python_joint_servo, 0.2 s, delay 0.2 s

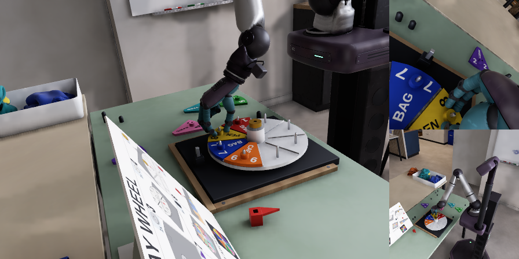R joints 16 49 41 122 61 -45 -54, 485 112 63, -2 -2 -100, 99 -16 -2, 20, tips 16 29 125, 24 63 125, 7 65 126, -10 42 57, -22 41 51. Torso joints 719. Base. Camera 758 813 448, -25 -86 -45, -93 34 -12
arm.servo_j([0.272, 0.861, 0.723, 2.126, 1.069, -0.783, -0.945])
arm.gripper.move(0.020)
arm.move_thumb(0.016, 0.029, 0.125)
arm.move_index(0.024, 0.063, 0.125)
arm.move_middle(0.007, 0.065, 0.126)
arm.move_ring(-0.010, 0.042, 0.057)
arm.move_little(-0.022, 0.041, 0.051)
torso.move(0.719)
base.move(0.000, 0.000, 0.000)

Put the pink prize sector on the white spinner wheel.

arm.gripper.move(0.030)
arm.move_thumb(0.015, 0.024, 0.125)
arm.move_index(0.024, 0.069, 0.126)
arm.move_middle(0.007, 0.069, 0.126)
arm.move_ring(-0.010, 0.040, 0.064)
arm.move_little(-0.021, 0.039, 0.058)
